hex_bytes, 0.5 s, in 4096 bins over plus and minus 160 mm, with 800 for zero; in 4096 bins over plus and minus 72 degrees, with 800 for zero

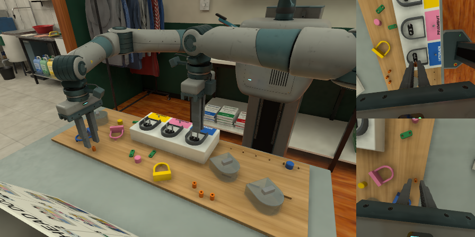R -312 425 587, 0 100 0, -49 0 -87, 25. L 53 355 555, 0 100 0, 49 0 87, 11. Camera 1327, -1 50 86, 100 3 0

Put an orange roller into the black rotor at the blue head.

802801800800800800CD57FA800895800800800FF5
